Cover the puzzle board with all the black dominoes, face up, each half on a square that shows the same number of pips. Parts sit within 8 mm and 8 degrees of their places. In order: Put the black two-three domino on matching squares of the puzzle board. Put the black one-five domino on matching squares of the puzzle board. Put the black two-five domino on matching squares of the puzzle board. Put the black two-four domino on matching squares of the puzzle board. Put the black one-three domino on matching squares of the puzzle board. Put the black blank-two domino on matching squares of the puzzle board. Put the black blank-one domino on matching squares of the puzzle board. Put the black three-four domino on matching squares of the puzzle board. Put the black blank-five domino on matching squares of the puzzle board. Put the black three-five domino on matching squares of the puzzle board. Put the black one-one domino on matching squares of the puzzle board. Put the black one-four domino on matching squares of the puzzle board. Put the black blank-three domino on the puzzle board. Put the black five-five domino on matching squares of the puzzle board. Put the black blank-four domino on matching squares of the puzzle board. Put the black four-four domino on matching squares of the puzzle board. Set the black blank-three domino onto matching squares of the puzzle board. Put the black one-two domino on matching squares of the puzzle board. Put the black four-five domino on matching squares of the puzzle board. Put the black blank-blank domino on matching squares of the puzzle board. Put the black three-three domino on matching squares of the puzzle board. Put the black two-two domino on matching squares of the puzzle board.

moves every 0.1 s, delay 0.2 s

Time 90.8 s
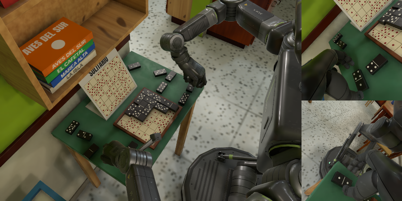C556 R547710414500600500591500459036t515521624i524572626m507573626r490540566l478539560e582653465 L476711327500600500574500433064t515493624i523414625m506414625r490460566l479461559e516632240

hold
hold
R501499501 L501499501
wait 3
R500502501 L502505500
R499506503500501500500 L502511500
R500509502 L502513500500500499500
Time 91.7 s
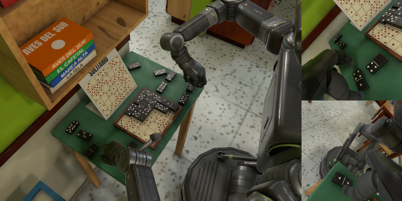C556 R547710414500600500591500459036t515521624i524572626m507573626r490540566l478539560e583653465 L476711327500600500574500432064t515493624i523414625m506414625r490460566l479461559e516632240

R500509501 L501510500
R501508500 L501508500
R501508500 L501505500
R501507500
R501504500
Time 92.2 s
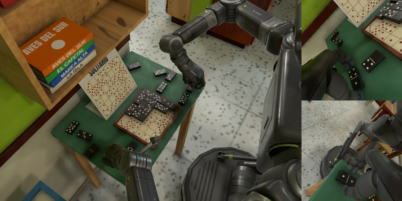C556 R546714415500600500591500459036t515521624i524572626m507573626r490540566l478539560e583655465 L477716327501600500574500432064t515493624i523414625m506414625r490460566l479461559e514635241

hold
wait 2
Rt500505500i500494500m500494500 Lt500495500i500505500m500505500
hold
Rt500505500i500493500m500494500 Li500505500m500505500
Rt500505500i500493500m500494500 Lt500496500i500505500m500505500
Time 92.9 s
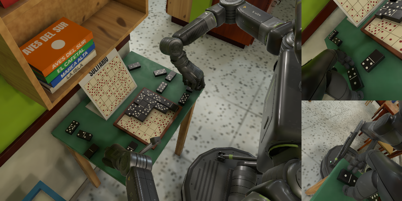C556 R546717415500600500591500459034t515522625i524571626m507571626r490540566l478539560e583656465 L477717327500600500574500432062t515492624i523415625m506415625r490460566l479461559e514635241

Rt500500499i500498500m500494500 Lt500496500i500505500m500505500
Rt501506499i500497499m500497499 Lt500499500i501500500m501500500
Rt501512497i499495498m499497497r500500497l501501498 Lt500494500i500501500m500501500r500500499l500500499
Rt501518496i499493498m499495497 Lt501488499i500504500m500504499r500500497l500500498
Rt501516496i499493498r500500497l501501497 Lt501485498i499507499m500507498l501500497
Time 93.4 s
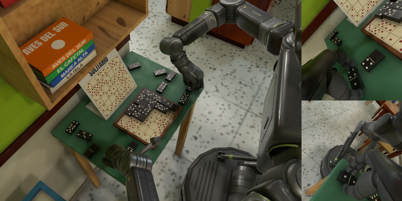C556 R546717415500600500591500459025t515524625i524565626m507564626r490540566l478539560e583656465 L477717327500600500574500432054t515489625i524421625m506421625r490460566l479461559e514635241

Ri499492498m500493498r500500497 Lr500500497
R501495499l500500498 L501495500t501485498i499509499m500509498r500500497l501499497
R501487499r500500497l500500498 L501489500r500500497
R498480498500502501500 L500483500r500500497l500500498
R495478495501507501500r500501497l500501498 L500480500r500500497l500500498
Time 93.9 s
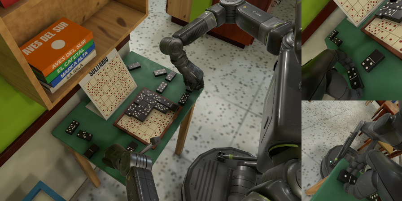C556 R546716415500600500591500459023t515527624i524565626m506565626r490540561l479540556e583656465 L477717327501600500574500432052t515487624i524421625m507421625r490460562l479461556e514635241

R489482488502516502500 L501480500
R481487479503527504500r500501498l500501498 L501484500e502490499
R473492471504537505500e492496497 L501489500r499499498l500499498
R468496466505543505500r500501498l500501498e489496495
R465498463506547505500e486496493
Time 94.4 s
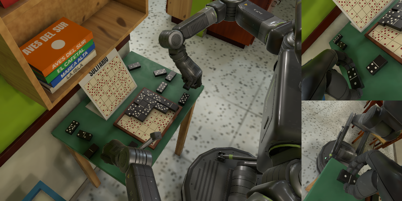C556 R542708410497600503580504440023t515527624i524565626m506565626r490541558l478541553e582653465 L477708327500600500574500432051t516487624i524421625m507421625r491460558l479460553e516631240

R464499463507548504500e482496490 Lr500498499l500499499
R464500462508548503500e476494486
R463500462508548502500e471491482
R465500464507545501500e468490477
R467500468507542500500
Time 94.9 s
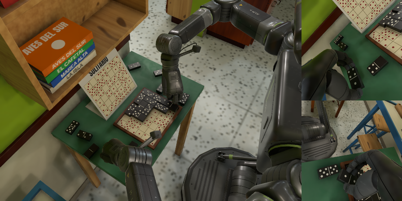C556 R524707393499598518513518402023t515527624i524565626m506565626r490542556l478542551e573650461 L477707327500600500574500432051t516487624i524421625m507421625r490458556l478459551e516630240

R474501474505534500500 L501498500
R482501482503524500500
R491501491502513500500
R497500497
hold
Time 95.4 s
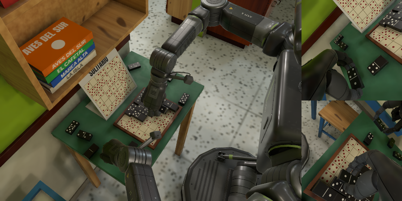C556 R510707378514596524452528417023t515527624i524565626m506565626r490542556l478542551e559647449 L477707327501600500574500432051t516487624i524421625m507421625r490458556l478458551e516630240

hold
hold
R501504499500501500500
R501509498500502500500
R501510498500502500500
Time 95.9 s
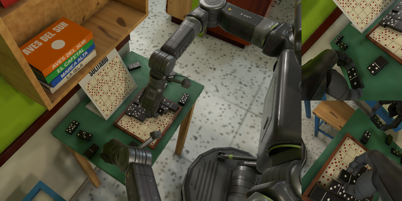C556 R509708377515596524449529419023t515527624i524565626m506565626r490542556l478542551e558646448 L477707327500600500574500432051t516487624i524421625m507421625r490458556l478458551e516630240

R501508500
R500505501
R500504503
R501502504
R503502505
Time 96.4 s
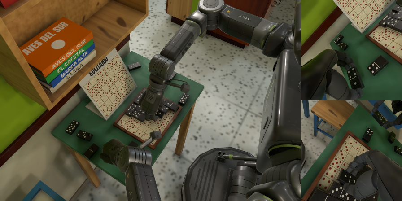C556 R509712377516596524447529420023t515527624i524565626m506565626r490542556l478542551e558649448 L477707327500600500574500432051t516487624i524421625m507421625r490458556l478458551e516630240

hold
R501501503
hold
hold
R501499501
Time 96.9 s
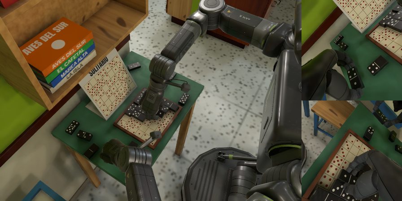C556 R509714378516596524447529420023t515527624i524565626m507565626r490542556l478542551e559649448 L477707327500600500574500432051t516487624i524421625m507421625r490458556l478458551e516630240

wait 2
Rt501508499i499496499m500496499
R501498502t500499500i500499500m500499500
Ri500501500m500501500
R501497502t500499500i500502500m500502500 L501498501500499500500
R502493502t500498500i500502500m500502500 L503498505500495500500
R502488502t500497500i500502500m500502500 L507499511499489500500
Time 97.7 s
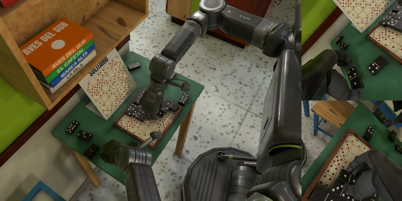C556 R509713378516596524447529420027t515525625i524567626m507567626r490542556l478542551e559649449 L477707327501600500574500433051t516487624i524421625m507421625r490458556l478458551e516630240

R503485507499500501500t500492499i500509499m500508499r500500503l501498502e505490506 L512499521498478498500
R505486514498500502500t500488500i500513499m500513499r500499504l500499503 L517499530498467497500
R510489529496500503500t500484500i500516499m500516499r500498507l501498505 L521498537498459497500e471499563
R515493542494500503500t500489500l500499504 L523499540498454496500e473499575
R518496553493500504500r500499504 L524498542499452495500e480501581
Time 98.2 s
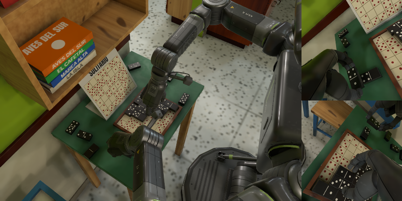C556 R510708382514596522446527420048t515515624i524578625m507578625r490541559l478541554e562646452 L482707336504600499593496463051t516487624i524421625m507421625r490458556l478458551e510630250

R520498558492500505500t500499500r500500502l500500502 L525498543500451495500e488505581
R521500560492500506500r500500502 L525499542501451495500e495510576
R520503559492500506500l501500502 L525501540501453496500e500516568
R517504554492500505500r500500501 L522500536502456496500e505515558
R515507547493500504500 L520501531502461497500
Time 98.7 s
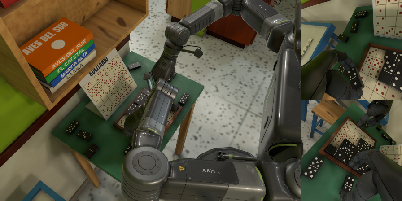C556 R519707410506599509445511417064t515507624i524586625m507587625r490540565l478540558e588648468 L494707358511599506588487545051t516487624i524421625m507421625r490458556l478458551e501632288

R511506534496500503500 L514500522502471498500
R508506520498499502500 L509501513502483499500
R504502508 L504499505502492499500
R501500503500500500500
L500499499i500508499m499507499r500499500
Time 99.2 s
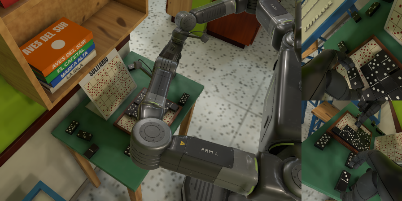C556 R524711429500600500445500417064t515507624i524586625m507587625r490540566l479540559e607650473 L501708371510598515554483583051t516487624i524421625m507421625r490458556l478458551e503639309

R500499499
L500499499
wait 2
R501498497 L500499498
hold
L500499498
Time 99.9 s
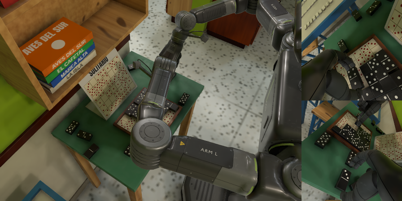C556 R524711429500600500445500417064t515507624i524586625m507587625r490540566l479540559e608651473 L501708371510598515553482583051t516487624i524421625m506421625r490457556l478458551e503639309

R500499499
hold
hold
R501504499 L500504498
R501510499 L500510497
R500513499 L500512497
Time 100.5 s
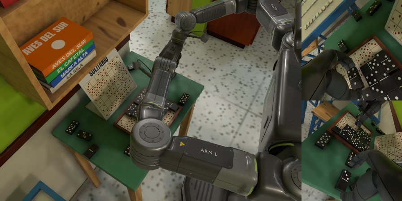C556 R524711429500600500445500417064t515507624i524586625m507587625r490540566l479540559e608651473 L501708371510598515553482583051t516487624i524421625m506421625r490457556l478458551e503639309

R500511499 L500510499
R500507499500500500500 L500506501
R501504499 L500503502
L500501502
R501500499 L500501501
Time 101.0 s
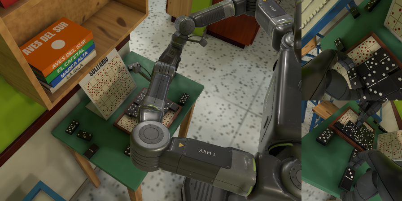C556 R524716428500600500445500417064t515507624i524586625m507586625r490540566l479540559e607653473 L501713371510598515553482583051t516487624i524421625m506421625r490457556l478458551e503642309

hold
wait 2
Rt500505500i500494500m499495500 Lt501492500i500504500m500504500
Lt499500500i500501500m500501500
Ri500494500m500495500 L501498499t500501500i500499500m500499500
Rt500504500i500495500m500495500 Lt500501500i500498500m500498500
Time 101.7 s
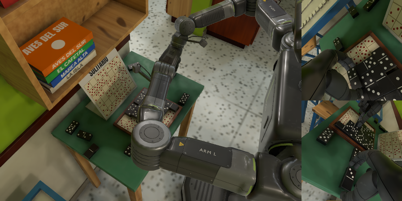C556 R524717428500600500445500417062t515508624i524585625m507585625r490540566l479540559e607653473 L500714372510598515553482583052t515487624i524421625m506421625r490457556l478458551e503643310

Rt500499500i499500500 Lt500501500i500497500m500497500
Rm500499500 Lt500502500i500497500m500497500
Rt500506500i499498500m500499500 Lt500504500i500495500m500495500r500502503l500501503
Rt501513499i500494500m500497499r500500498l500500498 Lt500503500r500503504
Rt501516498i500492500m500494499r500500497 Lr500502507l501502506
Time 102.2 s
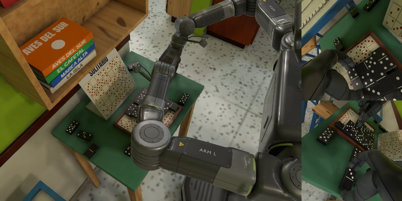C556 R524717428500600500445500417055t515510625i523580625m506580625r490540566l479540559e607653473 L500714372510598515553482583058t515490625i524418625m506418625r490457556l478458551e503643310

Rr500500497l501500497 Ll500501504
Rt501515498i499491499m500492499r500500497 Lr500500504l500500502
Rr500500497l501501498 L500498499l500500502
Rr500500497l500500498 L500495499r500500502
L500490499
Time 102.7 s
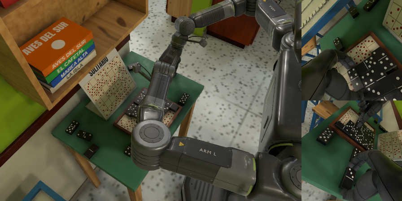C556 R524717428500600500445500417052t515513624i524579625m506580625r490540562l479540556e607653473 L500714372510598515553482583064t515493625i524414625m506414625r490460564l478460557e503643310

Rr500500497l500500498 L503487499500503501500l500500501
L506485499499507501500
R501494499 L512487500498516502500l501500501e501487501
R501486499r499501499l500501498 L519491501497526502500e501486502
R498479497 L527495501497536504500e502486503
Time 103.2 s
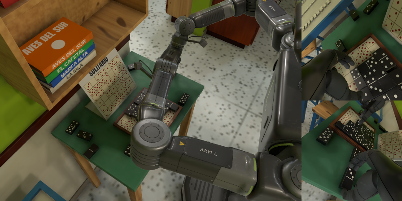C556 R524717428500600500445500417051t515513624i523579625m506579625r491540558l479540553e607653473 L501709372510598514557483581064t515493625i524414625m506414625r490460566l478461559e503640310

R494478492 L532498501497542505500e502487503
R486480482501500499500r500501499l500501499 L534498501497545506500e502486502
R478487472502500498500 L534499501498545505500e502488502
R469492463502499498500e455497490 L533496501499543505500e502487500
R463496456502499498500r500502499 L531494500500540505500e501486497
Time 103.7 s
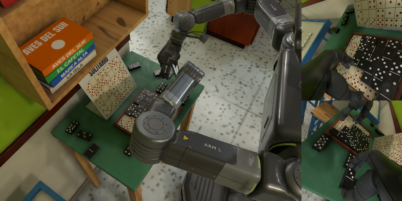C556 R522709426500600500445500417051t515513624i523579625m506579625r490541557l478541551e604651473 L515707372508600503594492532064t515493625i524414625m506414625r490460566l479461559e504633311

R461497453503500499500 L524492500501532504500
R461499452503500499500 L517494500501522503500
R461499453503499499500 L510497499501512501500
R462499453503499499500e449498466
R461499452503500499500e451497461 L501498499500501500500
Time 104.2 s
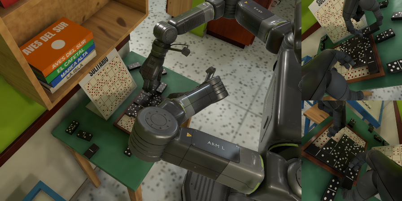C556 R504707404504600504445506416051t515513624i523579625m506579625r490543556l478542550e578650464 L528705373500600499596500471064t515493625i524414625m506414625r490460566l479461559e505627310

R461499453503500499500e454498457
R463498455e459499455
R466499458502500500500
R473499467502500500500
R482500477
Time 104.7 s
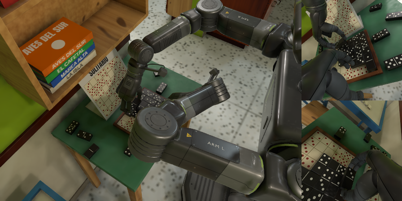C556 R484707381507599509447511416051t515513624i523579625m506579625r490543556l478542550e554649443 L528704373500600499594500467064t515493625i524414625m506414625r490460566l479461559e505627310

R491500488
R497499496
hold
hold
hold
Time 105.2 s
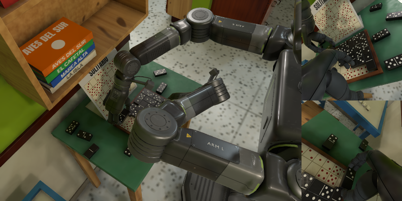C556 R476707370508599511447513416051t515513624i523579625m506579625r490543556l478542550e546650431 L528704373500600499594500467064t515493625i524414625m506414625r490460566l479461559e505627310

hold
hold
L501500500
R501499500 L501500501
hold
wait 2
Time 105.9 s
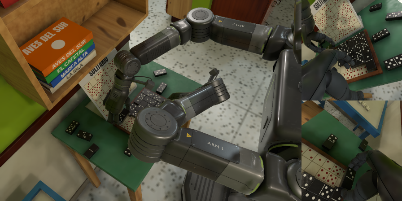C556 R475707370507599511447513416051t515513624i523579625m506579625r490543556l478542550e546650431 L529705373500600499594500467064t515493625i524414625m506414625r490460566l479461559e505627310

R500501497501500500500
R498503494
R498506494501499500500
R499507498
R501507500
R501505500
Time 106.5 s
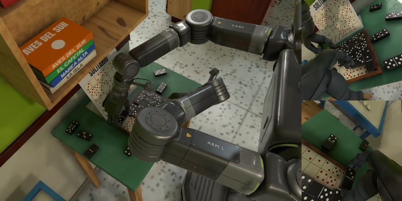C556 R475709369507599512447514416051t515513624i523579625m506579625r490543556l478542550e545650429 L529705373500600499594500467064t515493625i524414625m506414625r490460566l479461559e505627310

R501504500
R502503500
R503501502
R504500505
R503500505
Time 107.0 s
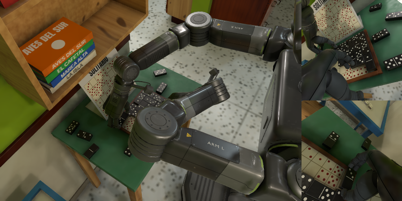C556 R475712369507599512447514416051t515513624i523579625m506579625r490543556l478542550e545652429 L529705373500600499594500467064t515493625i524414625m506414625r490460566l479461559e505627310

R502501504
hold
R500501502
R500501501
R500501499t499515498m500492498
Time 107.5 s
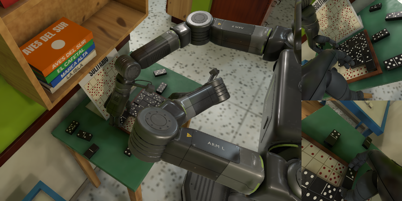C556 R476713371507599512447514416051t515513624i523579625m506579625r490543556l478542550e546653430 L529705373500600499594500467064t515493625i524414625m506414625r490460566l479461559e505627310

R500501499
hold
hold
hold
Rt500508500i500496500m500496500 L502500504t500495500i500506500m500506500
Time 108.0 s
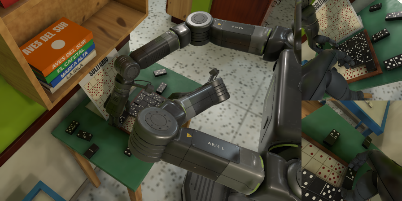C556 R475713371507599512447514416051t515513624i523579625m507579625r490543556l478542550e546653430 L529705373500600499594500467064t515493625i524414625m506414625r490460566l479461559e505627310

R501500500t501500500i500500501m500499500 L504501509500502500500t500489500i500511500m500511500
R501499500t500499500i500501500m500501500 L508504518500504500500t500489500i500512500m500512500
R501498500t500499500i500502500m500502500 L510505526500506500500t500490500i500505500m500505500e507503521
R501493500t500498500m500502500 L513505533500507500500t500497500i500504500m500504500e509510526
R502488500500501500500t500497500i500503500m500503500 L515504536500508500500t500497500e507522524
R506486504500503500500t500496500i500505500m500505500r500499504l500499503e503490509 L515505535501507500500t500498499i499503499m500503499e505535520
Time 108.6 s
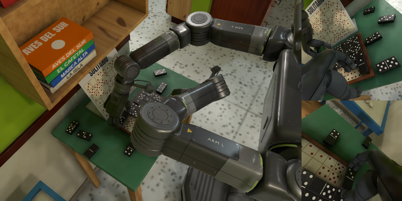C556 R475713371508599512447514416055t515511624i524581626m507581626r490543556l478542550e546653430 L531706380500600499593500462041t515482625i524425625m506425626r490460566l479461559e506628316

R512488510500507500500e510488519 L512507530501506500500t500499500i500501500m500501500e505537515
R523490521499514501500t500499500r500498507l501498506e521487534 L508507522501505500500e505530510
R534493531498521502500l500499503 L506507514e504521506
R542495541498527502500r500501503 L503504506e502511503
R545497546498530502500r500500502l500500502
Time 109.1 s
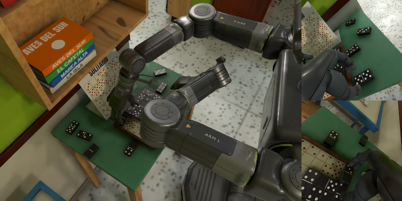C556 R480708375508599511439513422064t515507624i524586626m507586626r490541560l478540554e550648438 L537710396500600499588499452036t515479624i524428625m506428625r490460566l479461559e510642325

R545499549498531502500r500500502 L500499499
R542499550499531502500r500499502
R540499552499531502500l500500502
R538499553499531502500
R536497555500531503500e554500521
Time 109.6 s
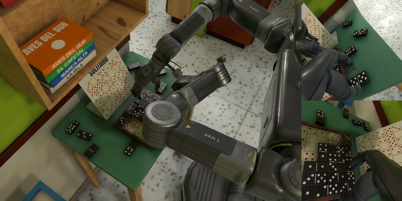C556 R501706399506600503408507462064t515507624i524586626m507586626r490541565l478540558e575644462 L537711398500600500587500451037t515479625i524428625m506428626r490460566l479461559e510645326

R533494554501530503500l501499501e552499516
R528493552501529502500e547498512
R524494547501525501500e539499507
R516496534501518501500e527500504
R510497521501511501500e517500502
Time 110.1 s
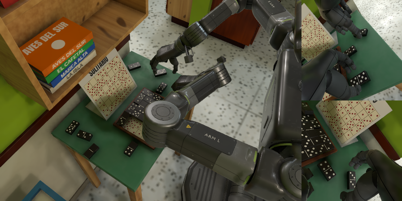C556 R518705427501600500401501514064t515507624i524586626m507586626r490540566l479539560e603644473 L537711398500600500587500451037t515479625i524428625m506428626r490460566l479461559e510645326

R504498509501506500500
R501498503
hold
hold
hold
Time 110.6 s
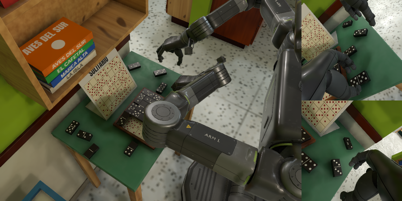C556 R523704438500600501406500533064t515507624i524586626m507586626r490540566l479539560e610644474 L537711398500600500587500451037t515479625i524428625m506428626r490460566l479461559e510645326

hold
hold
R500498498
R500498497
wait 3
L501504498500501500500e500508499
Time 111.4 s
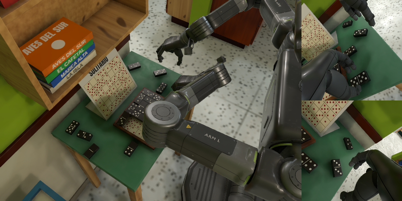C556 R523704438500600501406500533064t515507624i524586626m507586626r490540566l479539560e610644474 L537711398500600500587500451037t515479625i524428625m506428626r490460566l479461559e510645326

L501509498e500514498
L500512498e500518498
L500511499e501517498
L500508499e501516498
L501504499e501513498
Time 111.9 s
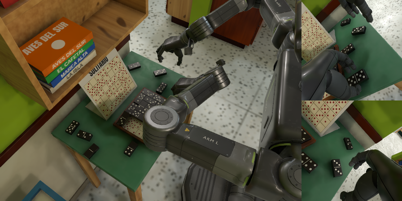C556 R523704437500600501406500533064t515507624i524586626m507586626r490540566l479539560e610644474 L537715398500600500587500451037t515479625i524428625m506428626r490460566l479461559e510649325

hold
hold
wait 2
Lt500497500i500503500m500503500
Lt500495500i500505500m500505500
Lt500495500i500505500m500505500
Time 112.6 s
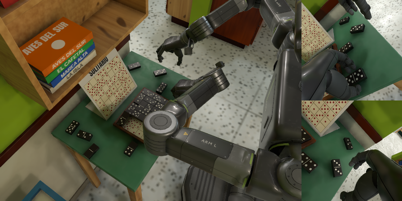C556 R523704438500600501406500533064t515507624i524586626m507586626r490540566l479539560e610644474 L537717398500600500587500450037t515479625i524428625m506428626r490460566l479461559e510655324

Lt500495500i500505500m500506500
Lt500495500i500505500m500506500
Lt500499500i499501500m500501500
Lt500493498i499502499m500502498
Lt501487496i499505498m500504497r500500497l500500497
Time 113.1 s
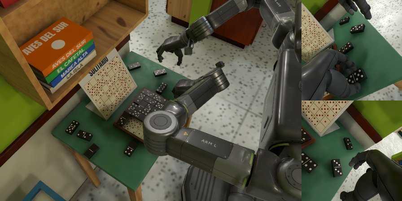C556 R523704438500600501406500533064t515507624i524586626m507586626r490540566l479539560e610644474 L537717398500600500587500450025t515475625i524434626m506435626r490460566l479461559e510655324

L501498499t501484496i499507498m500507497
L501491499t501486496r500500497e500505499
L500482499i499508498r500500497l501500498e499508496
L495479496501501501500l501499498e497510491
L488480492501501502500r500500497l500499498e495507486
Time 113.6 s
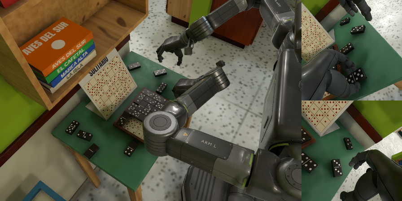C556 R523704438500600501406500533064t515507624i524586626m507586626r490540566l479539560e610644474 L537715398500600500587500450024t515473624i524434625m506434625r490460563l479461556e510655324

L476485485502501503500i499507498r500500497l500500498e490502476
L465489479502501504500e485495465
L456494473503501505500r500499497l500499498e483492456
L452497471504501506500e485492450
L449499469504501507500e488493447
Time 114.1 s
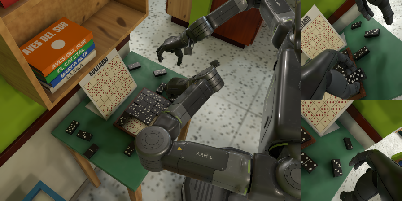C556 R523704438500600501406500533064t515507624i524586626m507586626r490540566l479539560e610644474 L526707391495600502586505449024t515473624i524434625m506434625r491460559l479460553e506657314

L448499469504501507500r499499499l500499499e492494446
L449499469504501506500e496495447
L450499470504501506500e500496450
L453500472504501506500r500498499e502497455
L459501475503501505500e504498462
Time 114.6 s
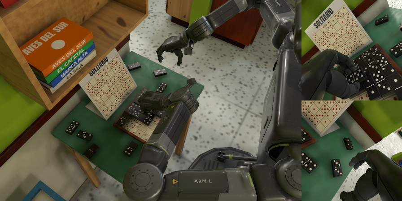C556 R523704437500600501406500533064t515507624i524586626m507586626r490540566l479539560e610644474 L499707376485598509584518448023t515473624i524434625m506434625r490458556l478458551e501653287

L470500482502501504500e504499474
L482499489e503500484
L493500494501500501500e501501493
hold
hold
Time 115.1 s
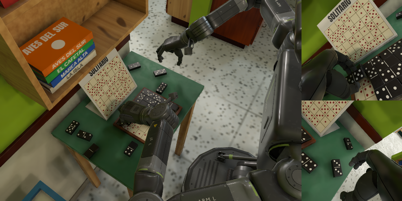C556 R523704437500600501406500533064t515507624i524586626m507586626r490540566l479539560e610644474 L483708367478597513581525448023t515473624i524434625m506434625r490457556l478458551e503652270

hold
hold
L500505499
L500510498501500500500
L501511498
L501508499
